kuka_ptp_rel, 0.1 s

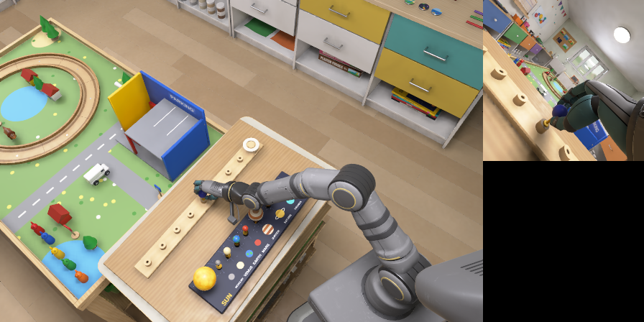R joints -6 46 23 95 -4 -23 -15, 606 283 835, 41 25 -88, 75 46 48, 23, tips 13 22 105, 18 57 106, 3 58 105. Torso joints 474. Base. Camera 17 453 1970, 47 -25 -85, -53 -85 -4

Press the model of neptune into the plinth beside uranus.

PTP_REL {A1 0.28, A2 -0.99, A3 0.19, A4 0.39, A5 0.03, A6 0.59, A7 0.18}
GRIP(7.6)
SET_index({index_x 0.5, index_y -1.4, index_z -0.2})
